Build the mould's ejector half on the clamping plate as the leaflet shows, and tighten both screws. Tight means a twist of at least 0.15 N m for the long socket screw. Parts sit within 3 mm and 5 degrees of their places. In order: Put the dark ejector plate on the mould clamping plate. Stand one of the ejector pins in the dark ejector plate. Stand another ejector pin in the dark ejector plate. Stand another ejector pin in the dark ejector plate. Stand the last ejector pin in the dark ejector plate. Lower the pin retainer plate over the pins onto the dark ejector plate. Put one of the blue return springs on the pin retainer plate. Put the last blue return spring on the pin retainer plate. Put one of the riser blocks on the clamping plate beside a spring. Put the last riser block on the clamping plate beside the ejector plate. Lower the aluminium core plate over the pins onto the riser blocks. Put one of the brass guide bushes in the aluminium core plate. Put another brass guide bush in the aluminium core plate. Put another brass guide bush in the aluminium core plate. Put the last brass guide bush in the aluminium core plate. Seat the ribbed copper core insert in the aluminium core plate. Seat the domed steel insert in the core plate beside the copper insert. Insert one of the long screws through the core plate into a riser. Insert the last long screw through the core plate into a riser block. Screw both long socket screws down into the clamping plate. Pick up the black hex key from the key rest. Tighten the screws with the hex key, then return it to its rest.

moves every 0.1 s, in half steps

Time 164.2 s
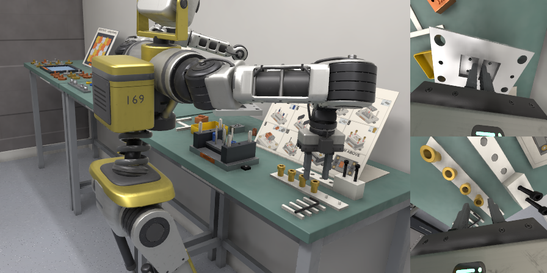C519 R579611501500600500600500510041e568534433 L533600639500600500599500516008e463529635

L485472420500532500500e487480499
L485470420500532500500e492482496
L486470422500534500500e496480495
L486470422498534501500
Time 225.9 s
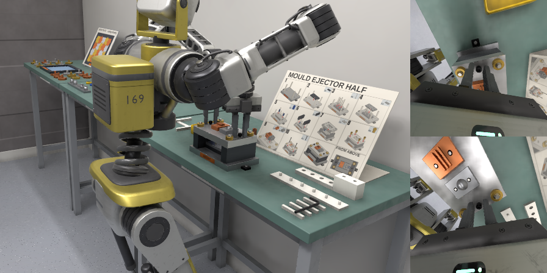C519 R531600548500600500597500523021e567512495 L508599580500600500599500512021e465520632

R502500499500596500500 L501500502500596500500
R500500500500614500500e482472504 L501500502500616500500
R500500500500616500500 L501500502502616499500e502504499
R500500500500616500495 L501500502502616499500
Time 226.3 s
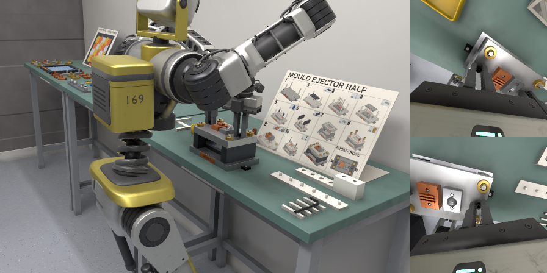C519 R531600548500600500582500442012e563507496 L508599580500600500575500434012e465522633

R500500500500616500500 L501500502500616500504
R500500500500616500500e471466509 L501500502500616500500e499506503
R500500500500616500500 L501500502501616497500
R500500500500616500500 L501500502501616497500
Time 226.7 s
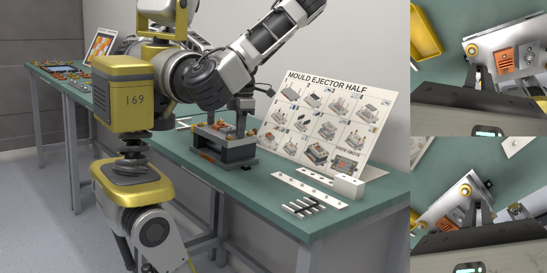C519 R531600548500600500509500400012e557500498 L508599580500600500499500400012e465524634

R500500500500602500510 L501500502500600500510e500502500
R500500500500522500509 L501500502500522500509
R500498500500434500500 L500500500500436500500
R502500499500390500500 L499500498500392500500
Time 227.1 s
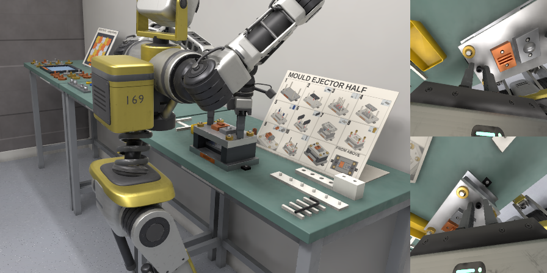C519 R531600548500600500513500401021e556499498 L508599580500600500502500400021e464524634

R502500499500384500500 L499500498500382500500e503492497
R500500500500384500500 L500500500500382500500
R500500500500384500500 L500500500498384501500e500490496
R500500500500384500500 L500500500498384501500
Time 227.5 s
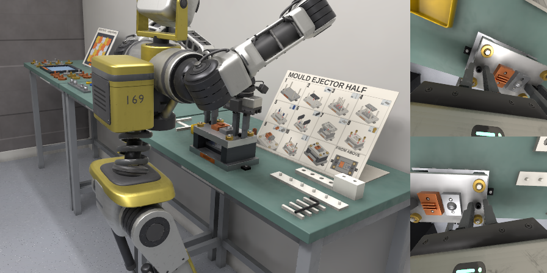C519 R531600548500600500584500445021e563506496 L508599580500600500577500437021e465522633

R501500502500384500500e516524496 L500500500500384500500
R501500502500384500500 L500500500501384502500
R500500500500400500486 L500500500500400500486
R500500500502478499500 L500500500500480500500e501494497
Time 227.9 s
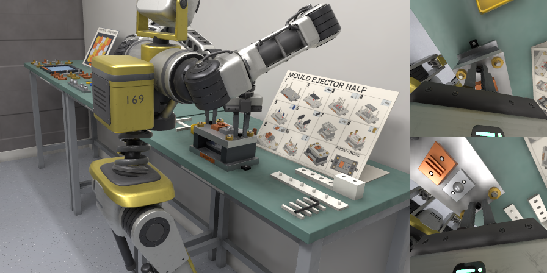C519 R531600549499600500599501516013e567512495 L508599580500600500600500505013e465521633

R499500498500564500500 L500500500500566500500
R502500499500608500500e481472507 L500500500500608500500
R500500500500618500500 L500500500500616500500
R500500500500618500500 L500500500500616500500
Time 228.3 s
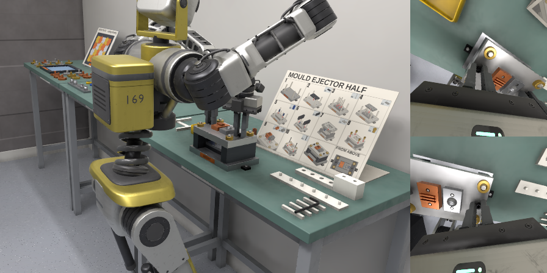C519 R531600549500600500582500442012e564507496 L509599580500600500575500434012e465522633

R500500500500616500504 L500500500500616500500e500504500
R500500500500616500500e470468511 L498500501500616500500
R500500500500616500500 L498500501500616500500
R500500500498616501500 L498500501502616499500
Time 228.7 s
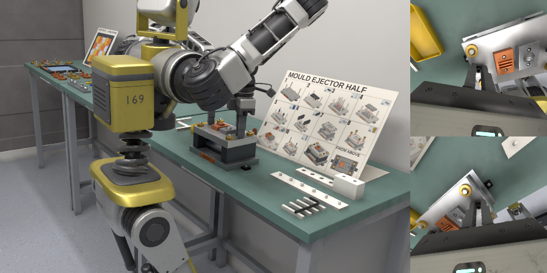C519 R531600548500600500509500400012e558501498 L509600580500600500499500400012e465523633

R500500500498600501510 L498500501502602499510
R500500500500520500509 L498500501500522500509e498498501
R500500500500434500500 L498500501500434500500
R500500500500392500500 L502500499500390500500
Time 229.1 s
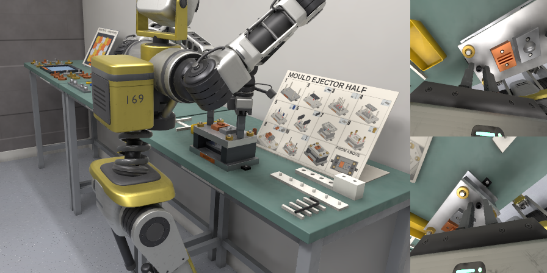C519 R531600548499600500513500401021e557500498 L508600580500600500502500400021e465524634

R500500500500384500500 L502500499500384500500e499492498
R500500500500384500500e523528492 L500500500498384501500
R500500500500384500500 L500500500500384500500
R500500500502384499500 L500500500500382500500
